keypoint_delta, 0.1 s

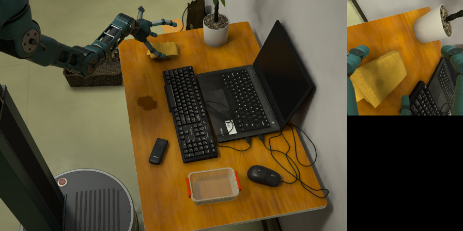R -94 1236 1359, 75 62 22, 54 -40 -74, 137, tips 0 -77 153, 67 38 153, -67 38 153. Camera 1318, -3 79 61, 100 4 0

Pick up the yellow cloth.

R502507499502498497497502504t500504500i498499500m502499500
